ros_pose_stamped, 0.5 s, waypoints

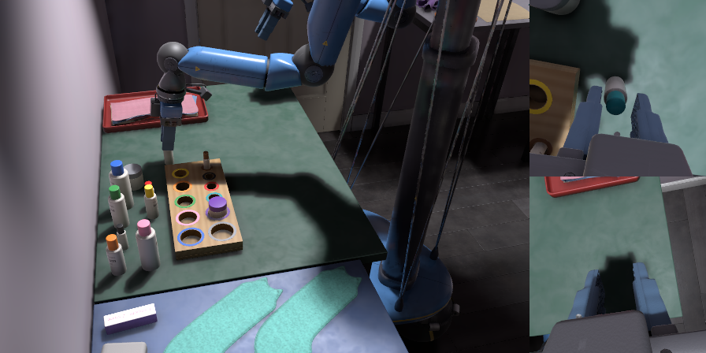R 415 -64 1006, 40 29 -87, 59 -81 0, 30. L 491 378 866, 14 10 -99, 59 -81 0, 31. Base. Camera -150 1286 1565, 30 -74 -60, -92 -38 1
right_pose: {position: {x: 0.4149, y: -0.0645, z: 1.0063}, orientation: {x: -0.919, y: -0.299, z: -0.244, w: 0.079}}
right_gripper: {position: 0.0303}
left_pose: {position: {x: 0.4908, y: 0.3782, z: 0.8658}, orientation: {x: -0.947, y: -0.310, z: -0.083, w: 0.025}}
left_gripper: {position: 0.0310}
base: {forward: 0.0000, left: 0.0000, turn_left: 0.000}

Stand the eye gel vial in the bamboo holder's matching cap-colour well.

right_pose: {position: {x: 0.4151, y: -0.0645, z: 1.0063}, orientation: {x: -0.919, y: -0.299, z: -0.243, w: 0.079}}
left_pose: {position: {x: 0.4904, y: 0.3779, z: 0.8627}, orientation: {x: -0.947, y: -0.310, z: -0.083, w: 0.025}}
left_gripper: {position: 0.0280}
